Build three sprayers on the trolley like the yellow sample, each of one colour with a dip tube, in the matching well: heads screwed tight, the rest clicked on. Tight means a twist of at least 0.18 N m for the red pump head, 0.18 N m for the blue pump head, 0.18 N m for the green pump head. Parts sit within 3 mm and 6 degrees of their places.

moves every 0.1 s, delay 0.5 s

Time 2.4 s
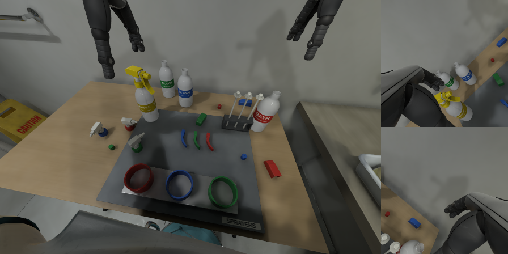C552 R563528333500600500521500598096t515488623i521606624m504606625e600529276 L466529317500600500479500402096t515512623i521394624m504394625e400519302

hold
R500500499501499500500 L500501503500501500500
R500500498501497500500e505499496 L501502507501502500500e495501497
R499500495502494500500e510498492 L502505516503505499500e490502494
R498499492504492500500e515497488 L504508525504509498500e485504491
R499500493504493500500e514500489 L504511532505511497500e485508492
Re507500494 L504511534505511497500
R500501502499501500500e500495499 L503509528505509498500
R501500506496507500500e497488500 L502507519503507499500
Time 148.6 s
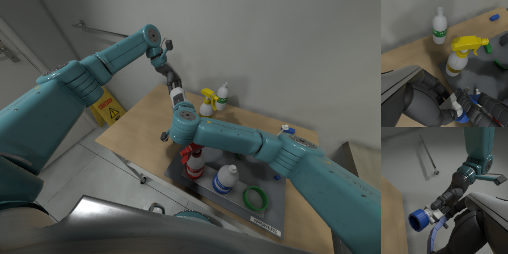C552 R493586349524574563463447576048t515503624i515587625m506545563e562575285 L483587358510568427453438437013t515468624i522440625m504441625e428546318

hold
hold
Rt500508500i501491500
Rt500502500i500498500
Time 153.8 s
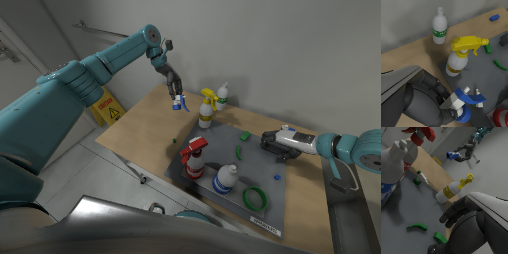C552 R573603301499599516431488571045t515517624i521576625m504577625e632548221 L483587358510567427453438437013t516468624i522440625m504441625e428546318

R512525494496492499500
R507514497498496499500
R503506498499498499500
hold
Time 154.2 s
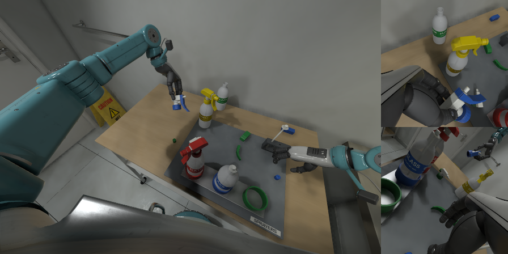C552 R587616293499600506418496557045t515517624i521576625m504577625e632546215 L483587358510568427453438437013t516468624i522440625m504441625e428546318

hold
hold
R500506500t500505500i500495500m500495500 Lt501485495i499510496m500506497
R499513500500501500500 Lt501484495m500507497
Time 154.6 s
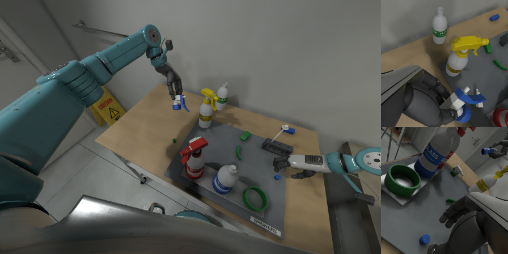C552 R592625291500600501413499549045t515517624i521576625m504577625e632550218 L483587358510568427453438437013t516468624i522440625m504441625e428546318

R499521500499501500500t500505500i500495500m500495500 Lt501483494i499511496
R500524501t500504500i500495500m500495500 Lt501483495
R500522500t500504500i500495500m500495500
R500516500t500504500i500495500m500495500
R500508500t500504500i500495500m500495500
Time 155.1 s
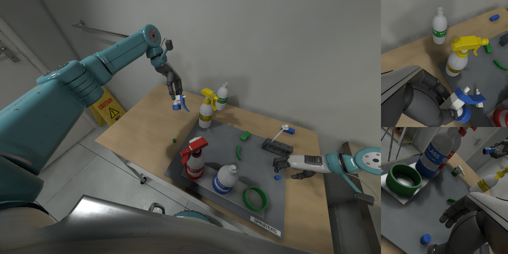C552 R592626291500600501413500549043t515518624i521575625m504576625e632550218 L483587358510568427453438437013t516468624i521440625m504441625e428546318

R500503500t500504500i500495500m500495500
Rt500504500i500495500m500495500
Rt500505500i500494500m500495500
Rt500505500i500494500m500495500
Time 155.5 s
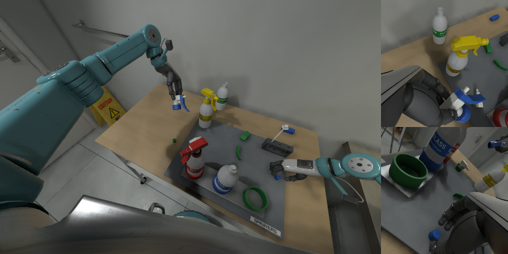C552 R591635291500600500413500550031t515523624i521569625m504569625e631555221 L483587358510568427453438437013t516468624i521440625m503441625e428546318

Rt500505500i500494500m500495500
Rt500500499i500499500m500495500
Rm500495500
Rm500495500
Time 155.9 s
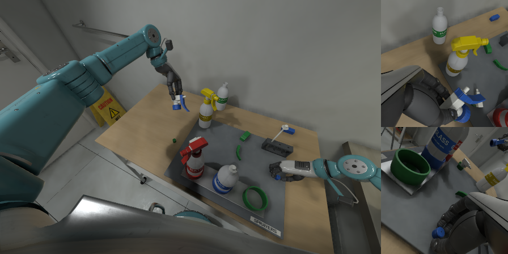C552 R591637291500600500413500550020t515528624i521563626m504563625e631556221 L483587358510568427453438437013t516468624i521440625m503441625e428546318

Rm500494500
Rt500507499i500494498m500499499
Rt501512498i499491497m500499498
Rt501514497i499491497m500499498
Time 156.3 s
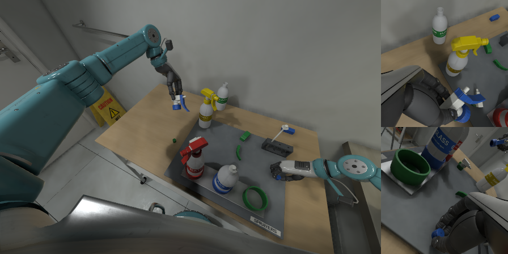C552 R591637291500600500413500550013t515530625i521559626m504557625e631556221 L483587358510568427453438437013t516468624i521440625m503441625e428546318

Rt501512497m500497498
Rt501512497i500491497m500496498
hold
R500498500 L502501499500500499500
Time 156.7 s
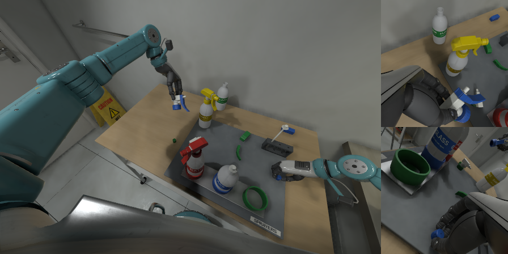C552 R591637291500600500413500550012t515529624i521558626m504553626e631556221 L483587358510568427453438437013t516468624i521440625m503441625e428546318

R500493500 L505505495501500496500
R498486502500501500500 L511511489503500492500
R493479504500502502500 L518519481504501488500
R484474509501505506500 L525524476505501484500
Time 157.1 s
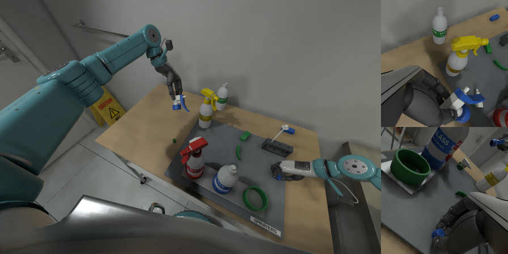C552 R591637291500600500413500550010t515531624i521558626m504554625e631556221 L483587358510568427453438437013t516468624i521440625m503441625e428546318

R473473516501508510500e501495505 L528527473506501481500
R464473521501510512500 L528527473506501481500
R459474523501512514500 L527527474506501481500e484530483
R458475524501513515500 L523524477505500484500t500483494m501506498
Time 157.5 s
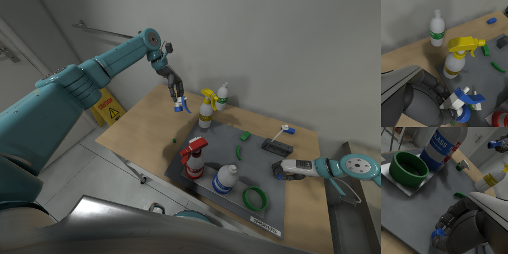C552 R591634291500600500413500550009t515532624i522558626m504554625e631554221 L486589356514568428450442436013t516468624i521440625m503441625e425549317

R458475524501513515500t502513496i498489496m501497499 L517518483504500488500
R457475524502513515500t502515496i498488496 L510510491502500493500
R457475524502513515500t502516494i498487495m501496498 L504504496
R457476524501512515500t502516495 L501501499500500499500
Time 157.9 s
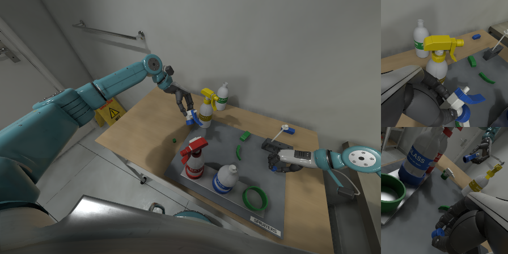C552 R581623297488599502420490558009t515532624i522558626m504554625e631553222 L497600346529569433436462433013t516468624i521440625m503441625e416562311

R457476523501512515500 L500500500
R456476523502513515500
R456475523502513515500
R457475523501513515500
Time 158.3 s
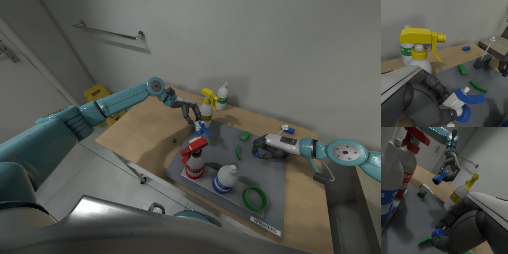C552 R562613307469595507436473572009t515532624i521558626m504554625e630556229 L505607339540566437431477432013t515468624i521440625m504441626e413571307

R458477524501513515500
R462483522501512513500
R467492519501510510500
R475501514501506506500
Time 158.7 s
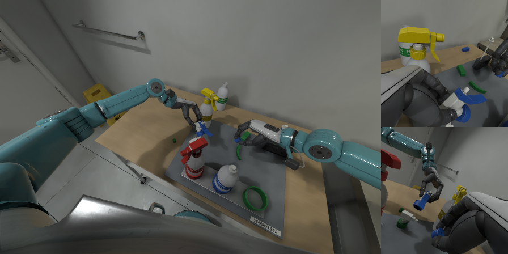C552 R544603318452586516456460581009t515532624i520557626m504554625e626562238 L506607338541566437430478432013t515468624i521440625m504441626e413571306

R484506509501503503500
R492506504t502514496i500488496m500497499
R497504501t501511497i500490497m500498500
hold
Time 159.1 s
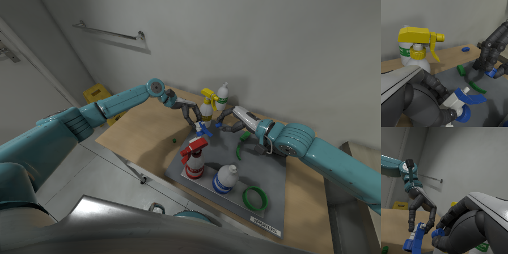C552 R526593328439575527479452585009t515532624i520557626m504554625e613580246 L506607338541566437430478432013t515468624i521440625m504441626e413571306

Rm500498499
Ri499490496
hold
R499501499502503498500
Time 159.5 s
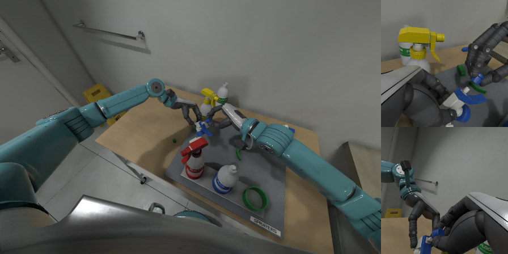C552 R518594332436571531487451586009t515532624i521557626m504554625e604589248 L506607338541566437430478432013t515468624i521440625m504441626e413571306

R498503499505506495500
R497503499504505496500
R498502500
R498502501
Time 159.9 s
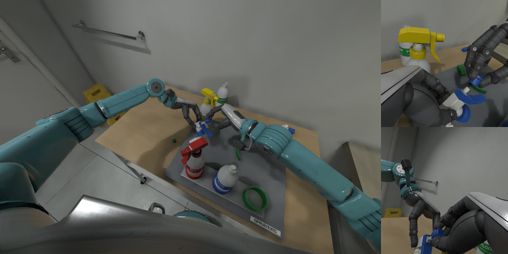C552 R518594332437571531487450586009t515532624i521557626m504554625e604589248 L506607338541566437430478432013t515468624i521440625m504441626e413571306

R498503502
R497503501 Lt502483495i499510497m500507497
R497503501
R497504501
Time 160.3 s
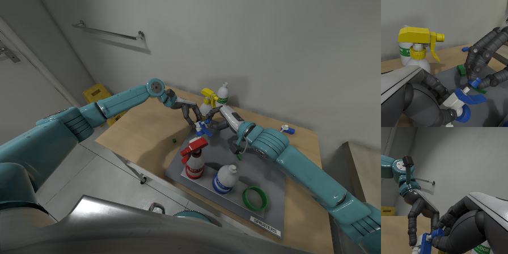C552 R517595332442572538489447584009t515531624i521557626m504554625e601593247 L506607338541566437430478432013t515468624i521440625m504441626e413571306

R497504502
Rt503512496
Rt503513496
Rt503515496i499489496
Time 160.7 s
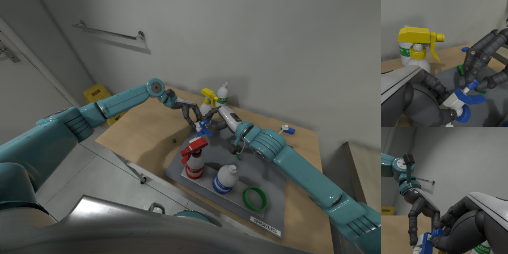C552 R517596333442572538490447584009t515531624i521557626m504554625e599594247 L506607338541566437430478432013t515468624i521440625m504441626e413571306

Rt503516495i499488495m500497499
Rt503517495i499487495
R499501500t503520493i498484494m500495498 Lt503479493i500513495m501508496
R497503501t503521492i498484493 Lt503478492m501509496
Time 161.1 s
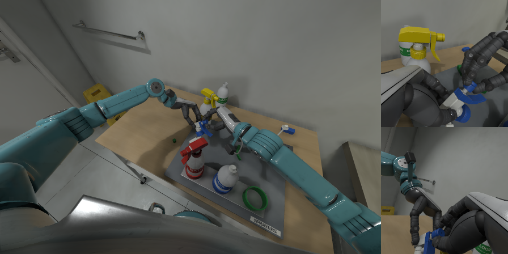C552 R516597333442572538489447584009t514532624i521557626m504554625e598595247 L505608339541566437431478432013t515468624i521440625m504441625e413571306

R495505502 Li500514495
R495507503i499483493m501496498 Li499513495
R494508503
R494508503
R494508502
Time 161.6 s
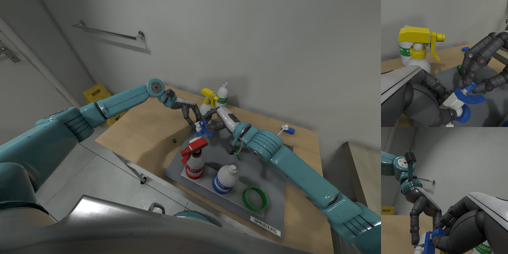C552 R516597333442572538489447584008t515532624i522557626m504553625e598595247 L505607339541566437431478432013t515468624i521440625m504441625e413571306

hold
R499502500
R505496497
R507493497
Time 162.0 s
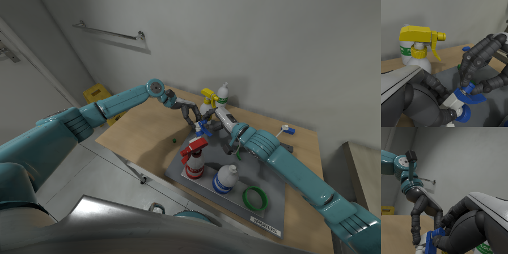C552 R514599334442572538490447584008t515533623i520558626m504553625e597596247 L505608339541566437431478431012t514468624i521440625m504441625e413571306

R505495498
Rt501515496i501486495m500498499
Rt501516495i501485494
Rt501518494i500483493m500496498
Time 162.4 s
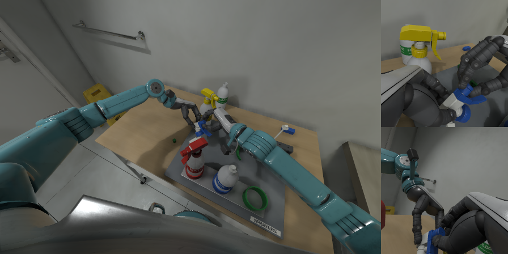C552 R513599334442572538490447584008t516533623i519558626m504553625e596596247 L505608339541566437431477431012t514468624i521440625m504441626e413571306

Rt501516495i499486495m501497499
R501498500500501500500t500506498i499495498m500499499 Lt501480493i500512496m500508497
Rt500499500i500501500m500501500 Lt501481494
R501498499t500499500i500501500m500501500 Lt501482494i499511496m500507497
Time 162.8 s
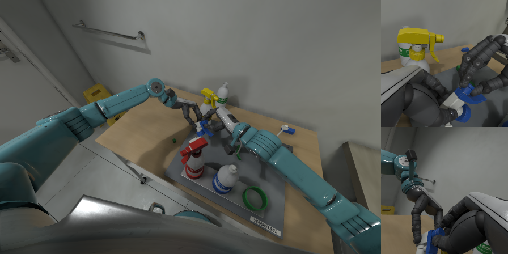C552 R515598333442572538490447584008t516533624i520558626m504553625e598595247 L506607338541566437430478432012t516468624i521440625m504441625e413571306

R502497499t500498500i500502500m500502500
R506493496t500498500i500502500m500502500 L500496499501502500500
R510489493500499500500t500496500i500506500m500506500 L502489498503505499500
R517488488498499499500t500491500i500510500m500514500 L504477496506509499500
